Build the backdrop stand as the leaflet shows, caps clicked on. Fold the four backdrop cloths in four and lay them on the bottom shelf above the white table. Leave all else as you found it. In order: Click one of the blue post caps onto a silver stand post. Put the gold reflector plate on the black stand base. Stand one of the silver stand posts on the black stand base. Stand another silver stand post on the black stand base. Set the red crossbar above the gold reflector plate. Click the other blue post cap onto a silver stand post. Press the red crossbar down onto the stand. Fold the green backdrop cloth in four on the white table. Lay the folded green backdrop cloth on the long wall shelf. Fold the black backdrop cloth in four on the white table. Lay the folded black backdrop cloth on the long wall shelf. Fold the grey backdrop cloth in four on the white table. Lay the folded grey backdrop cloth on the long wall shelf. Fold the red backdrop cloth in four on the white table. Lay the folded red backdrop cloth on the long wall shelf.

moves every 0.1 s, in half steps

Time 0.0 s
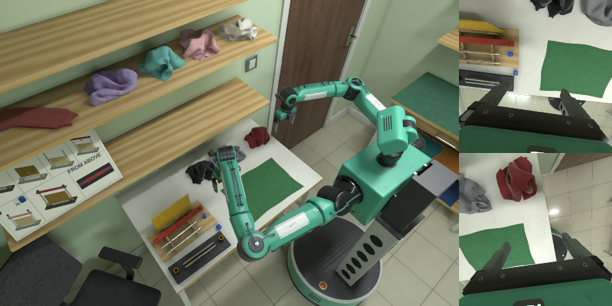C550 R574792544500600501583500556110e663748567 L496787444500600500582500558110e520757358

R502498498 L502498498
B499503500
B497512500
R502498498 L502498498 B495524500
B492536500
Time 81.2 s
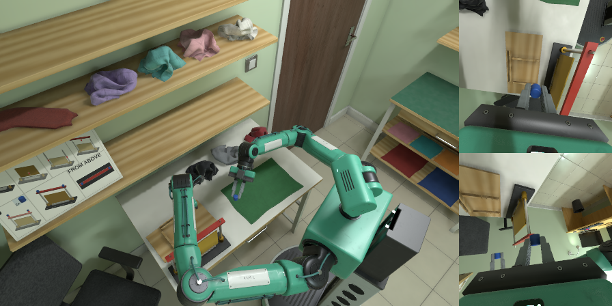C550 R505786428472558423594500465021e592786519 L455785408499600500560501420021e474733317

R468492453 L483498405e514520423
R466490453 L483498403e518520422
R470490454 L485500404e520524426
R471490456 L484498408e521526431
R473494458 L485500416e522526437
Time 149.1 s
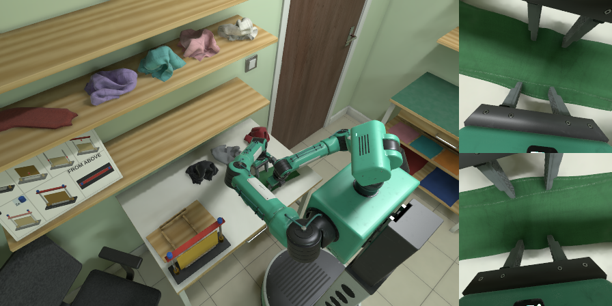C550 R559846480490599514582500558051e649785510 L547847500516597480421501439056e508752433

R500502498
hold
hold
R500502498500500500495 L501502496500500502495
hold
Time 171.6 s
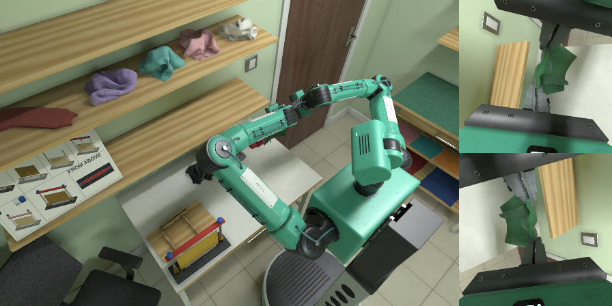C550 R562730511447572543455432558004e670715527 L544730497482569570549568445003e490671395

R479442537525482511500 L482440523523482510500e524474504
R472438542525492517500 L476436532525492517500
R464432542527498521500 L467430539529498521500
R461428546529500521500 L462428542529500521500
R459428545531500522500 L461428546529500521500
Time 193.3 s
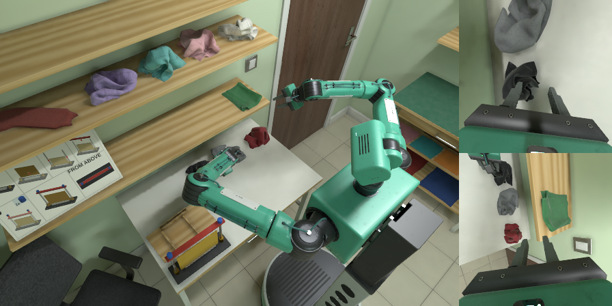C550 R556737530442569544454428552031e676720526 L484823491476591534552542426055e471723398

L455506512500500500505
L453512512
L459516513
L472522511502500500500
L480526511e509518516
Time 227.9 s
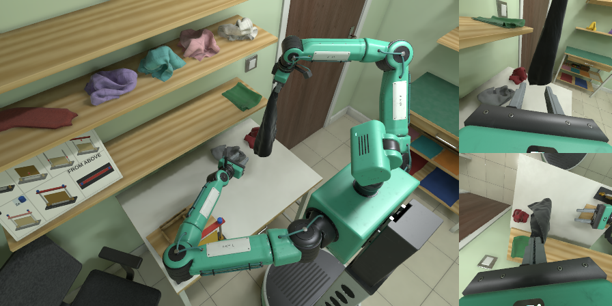C550 R551697504488598517457510410002e650650491 L515766469551531580584500446040e460735338

hold
hold
hold
hold
hold
hold
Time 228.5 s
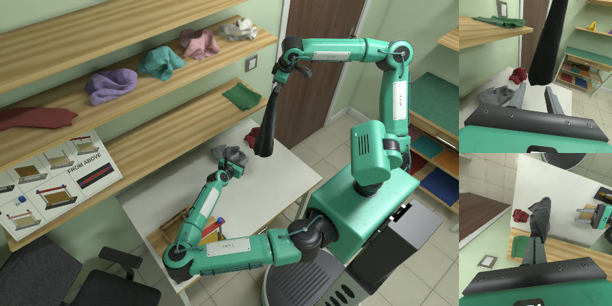C550 R551697504488598517457510410002e650650491 L515766469551531580584500446040e460735338

hold
hold
hold
hold
hold
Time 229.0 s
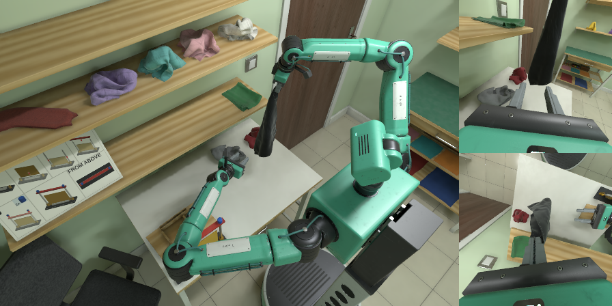C550 R551697504488598517457510410002e650650491 L515766469551531580584500446040e460735338

hold
hold
hold
hold
hold
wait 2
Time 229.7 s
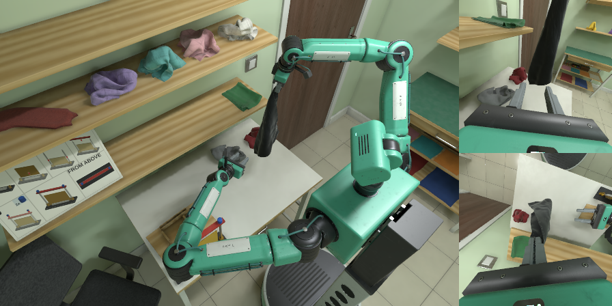C550 R551697504488598517457510410002e650650491 L515766469551531580584500446040e460735338

R504498499500508502500
R504498499497516504500
R504498499497526506500
R504498499497534506500
R505498497497536506500
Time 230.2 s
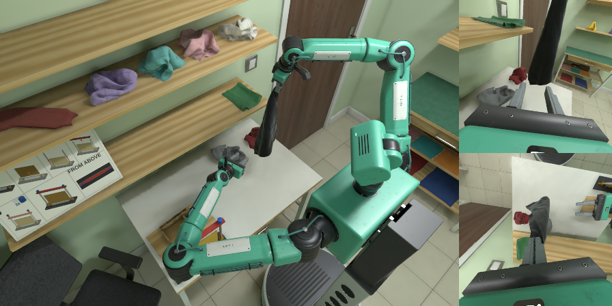C550 R551697504488598517442507419002e650649490 L515766469551531580584500446040e460735338

R505498497497536506500
R504498499497538508500e497506508
R504498499495538507500
R504500499495536507500
R504500499497536506500e496502501
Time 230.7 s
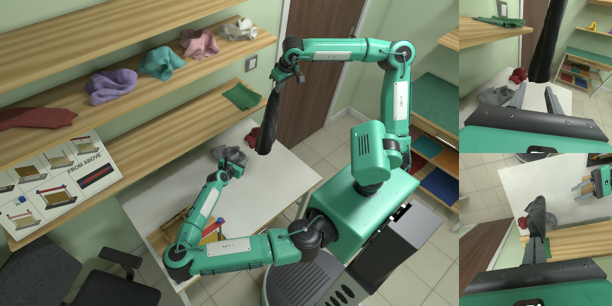C550 R551697504488598517418500442002e650649489 L515766469551531580584500446040e460735338

R505498497497536506500e496508511
R505498497497538506500
R504498499495538507500
R504498499495536507500
R504498499497536508500e497504504
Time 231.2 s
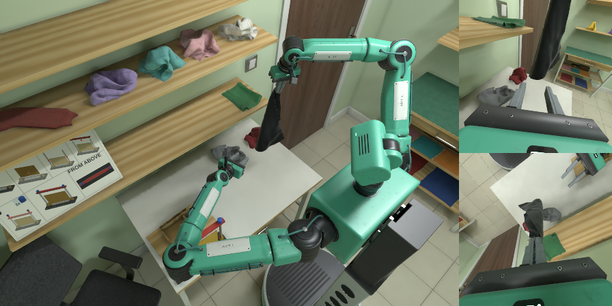C550 R551697504488598517404493472002e651648489 L515766469551531580584500446040e460735338

R505498497497536506500e496510511
R504500499497536506500
R504500499495536505500
R504498499495538507500
R504496499497538508500e496502501
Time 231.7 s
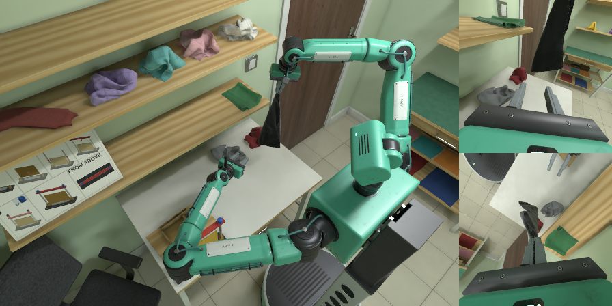C550 R551697503488598517401488502002e651648489 L515766469551531580584500446040e460735338

R504498499497536506500e496510511
R504500499497536506500
R502500500497536508500
R502498498497536508500
R505496497495536507500e495504503
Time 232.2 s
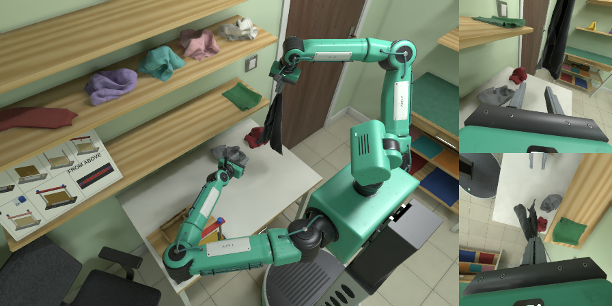C550 R551697503488598517409482538002e651648488 L515766469552531580584500446040e460735338

R504496499495536505500e494510513
R504500501497538506500
R504500501497538506500
R504498499497536508500
R502496498497536508500
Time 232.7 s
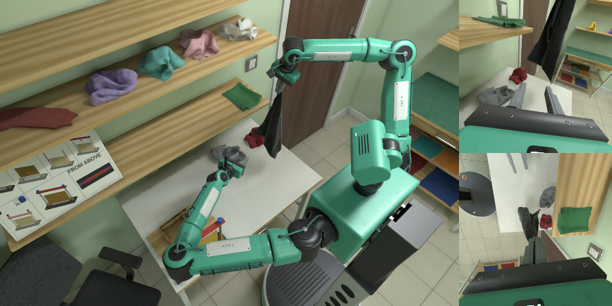C550 R551697503488598517428480566002e651648488 L515766469552531580584500446040e460735338

R504498499495536507500
R504500499495536505500
R504500501497530506500
R502498500499522504500
hold
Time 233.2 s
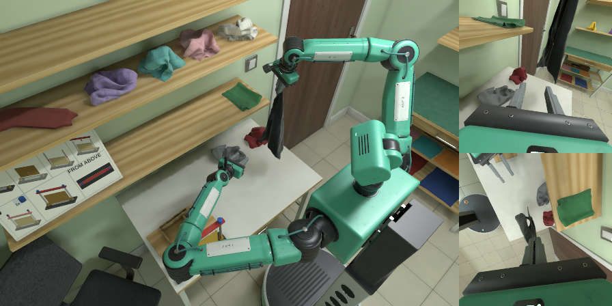C550 R551697503488598517450479584002e651646485 L515766469551531580584500446040e460735338

R504498499500504500500
hold
hold
hold
hold
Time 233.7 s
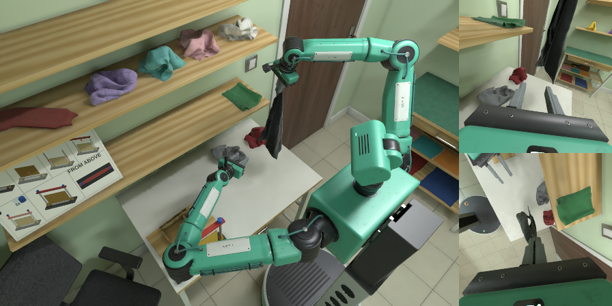C550 R551697503489598517452479585002e650645485 L515766469551531580584500446040e460735338

hold
hold
hold
hold
hold
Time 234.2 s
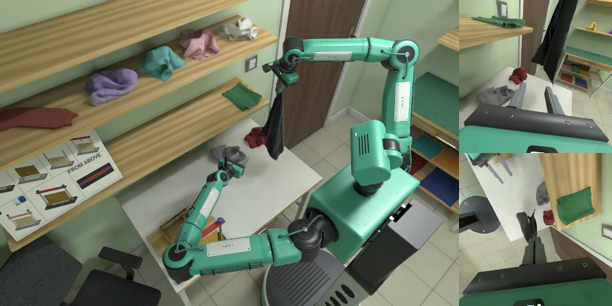C550 R551697503489598517452479585002e650645485 L515766469551531580584500446040e460735338

hold
hold
hold
hold
hold
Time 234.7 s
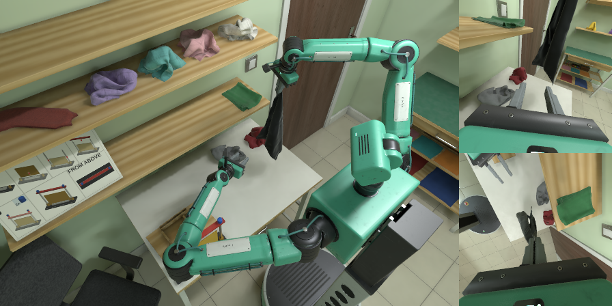C550 R551697503489598517452479585002e650645485 L515766469551531580584500446040e460735338

hold
hold
hold
hold
hold
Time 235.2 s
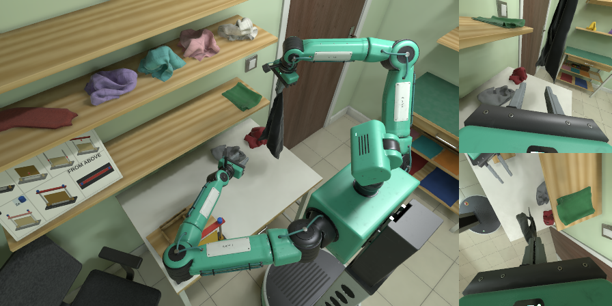C550 R551697503489598517452479585002e650645485 L515766469551531580584500446040e460735338

hold
hold
hold
hold
hold
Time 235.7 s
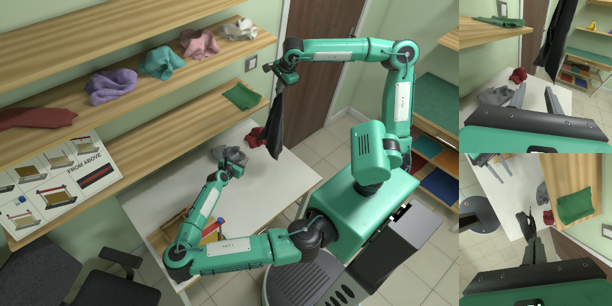C550 R551697503489598517452479585002e650645485 L515766469551531580584500446040e460735338

hold
hold
hold
hold
hold
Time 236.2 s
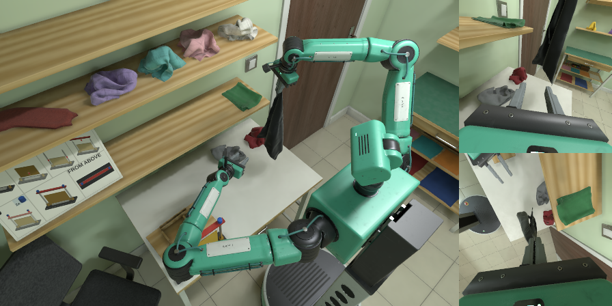C550 R551697503489598517452479585002e650645485 L515766469551531580584500446040e460735338

hold
hold
hold
hold
hold
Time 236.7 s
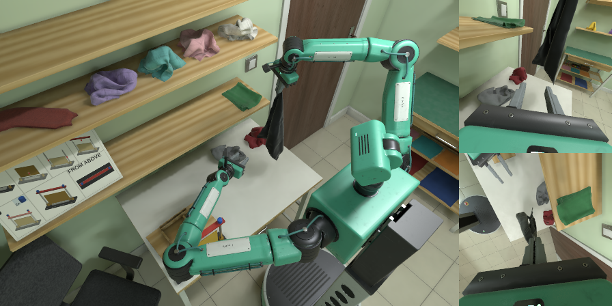C550 R551697503489598517452479585002e650645485 L515766469551531580584500446040e460735338

hold
hold
hold
hold
hold
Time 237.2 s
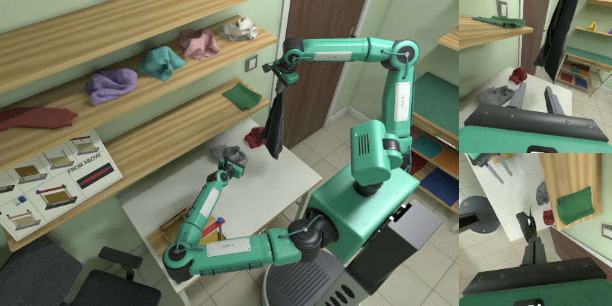C550 R551697503489598517452479585002e650645485 L515766469551531580584500446040e460735338

hold
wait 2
R502498498500494502500
R502498498500486502500
R504498501500476500500
R504498501500470500500
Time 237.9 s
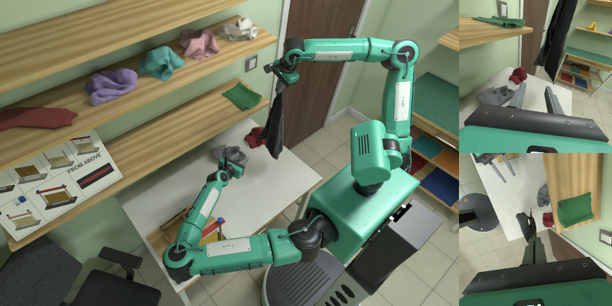C550 R551697503487598516444479580002e651647487 L515766469551531580584500446040e460735338

R504498499498466500500
R504500499498466500500
R502498498500466502500
R502498498500466502500
R504498499500464500500
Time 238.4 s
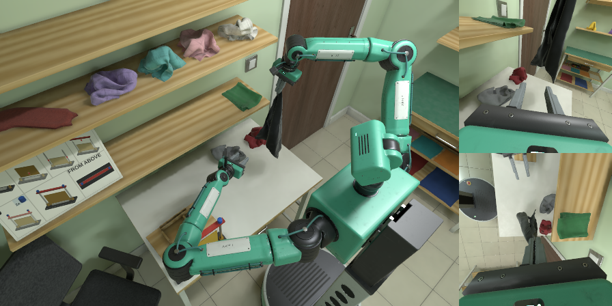C550 R551697503482598511422479559002e654651493 L515766469551531580584500446040e460735338

R504498501500466500500
R504498499500466500500
R504498499500466500500
R504498499500464500500
R502498498500466502500
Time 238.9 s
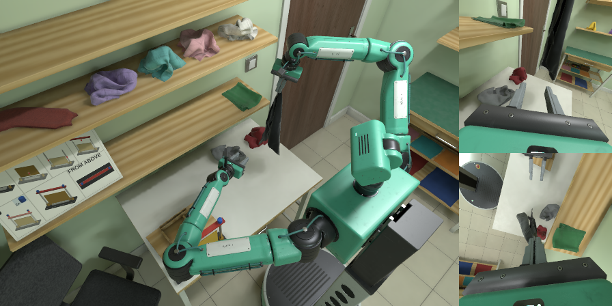C550 R551697503480598505407479532002e655655498 L515766469551531580584500446040e460735338

R502500498500472500500
R504498499500480500500
hold
hold
hold
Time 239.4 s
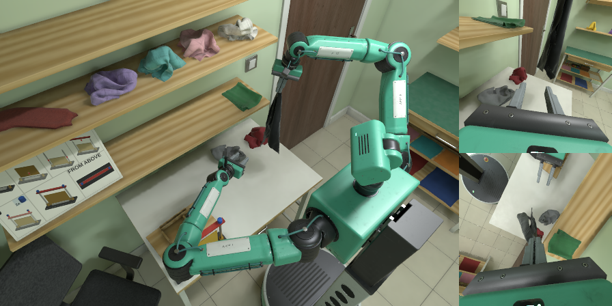C550 R551697503479598502404479518002e655658500 L515766469551531580584500446040e460735338

hold
hold
R502498498500498500500
hold
hold
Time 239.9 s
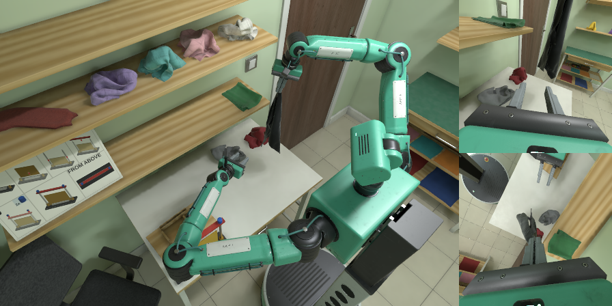C550 R551697503479598502404479517002e655658500 L515766469551531580584500446040e460735338

hold
hold
hold
hold
hold
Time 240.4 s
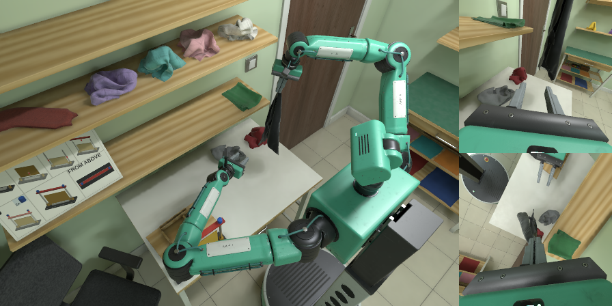C550 R551697503479598502404479517002e655658500 L515766469551531580584500446040e460735338

hold
hold
hold
hold
hold
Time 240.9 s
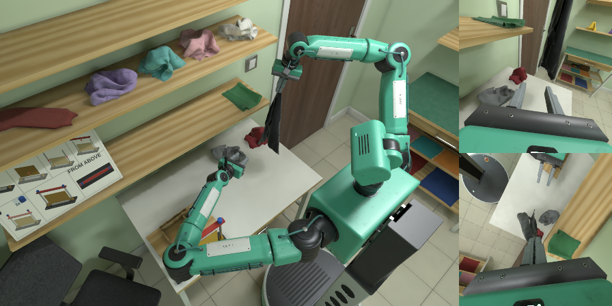C550 R551697503479598502404479517002e655658500 L515766469551531580584500446040e460735338

hold
hold
hold
hold
hold
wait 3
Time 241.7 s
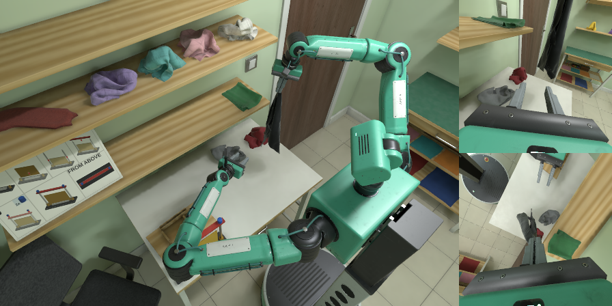C550 R551697503479598502404479517002e655658500 L515766469551531580584500446040e460735338

L515502509500502500497
L531506522500502498495
L548512539502500498500
R504500501 L558516549504498499496
L564516552504500499500
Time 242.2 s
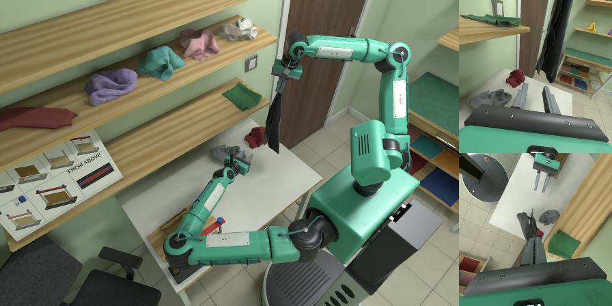C550 R551697503479598502404479517002e655658500 L524769476552529580584500445031e459734349

L562516550504500499500
L549514542
L537510529502500500500
L522504514502500500500
hold
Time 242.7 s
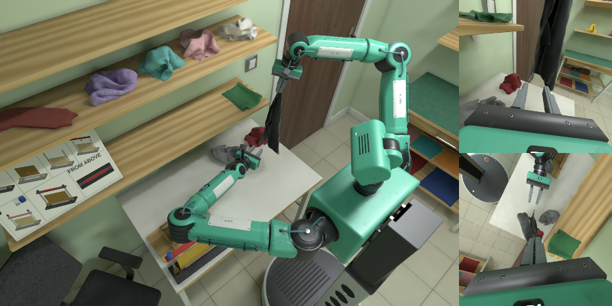C550 R551697504479598502404479517002e655658500 L535772486553526581584500445031e460729366

hold
hold
L502498498
hold
hold
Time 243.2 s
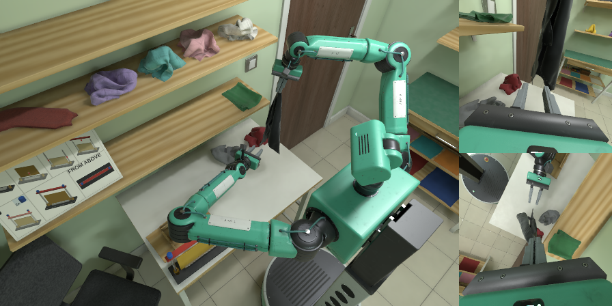C550 R551697503479598502404479517002e655658500 L535772486553526581584500445031e460729367

hold
hold
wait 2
L507500505500500500497
L514502515500500500496
L520506524e507500538
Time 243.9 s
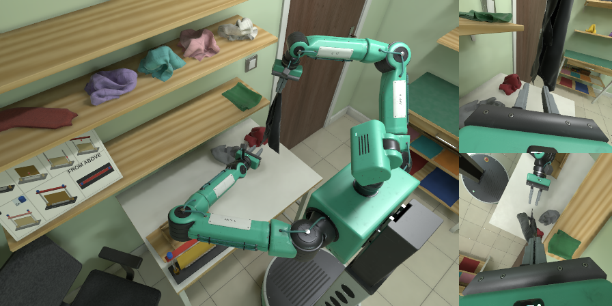C550 R551697503479598502404479517002e655658500 L536773488553526581584500445027e461728369

Re496498497 L523508529e510500545
L527508531e511498549
L525508531500500500497e514500547
L522508524e511502539
L515504517e509504528
